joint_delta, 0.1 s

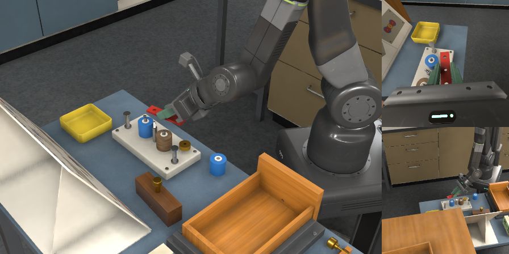R joints 10 29 132 -134 35 -18, 463 -122 935, 55 -52 -65, -68 -73 1, 23. Torso joints 443. Camera 586 826 1641, -15 -77 -62, -98 18 1

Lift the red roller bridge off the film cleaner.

R520541500422520563490
